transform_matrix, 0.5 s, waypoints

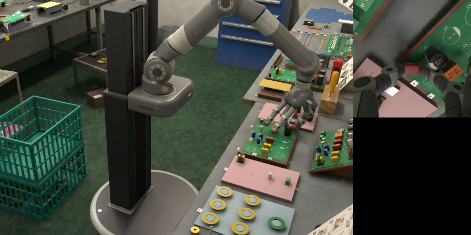R 632 130 51, -2 -2 -100, -74 -67 3, 26, tips 0 -27 176, 30 109 169, 0 22 178, -30 107 170. Base. Camera 777 -1396 881, -36 79 -49, 90 43 3
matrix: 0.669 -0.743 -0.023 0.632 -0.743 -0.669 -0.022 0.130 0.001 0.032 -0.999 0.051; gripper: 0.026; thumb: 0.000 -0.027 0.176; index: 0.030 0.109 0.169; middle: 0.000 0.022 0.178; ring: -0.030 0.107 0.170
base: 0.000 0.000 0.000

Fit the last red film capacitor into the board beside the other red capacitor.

matrix: 0.670 -0.742 -0.023 0.632 -0.743 -0.669 -0.023 0.130 0.001 0.033 -0.999 0.054; gripper: 0.011; thumb: 0.000 -0.019 0.174; index: 0.030 0.105 0.172; middle: 0.000 0.011 0.175; ring: -0.030 0.096 0.176
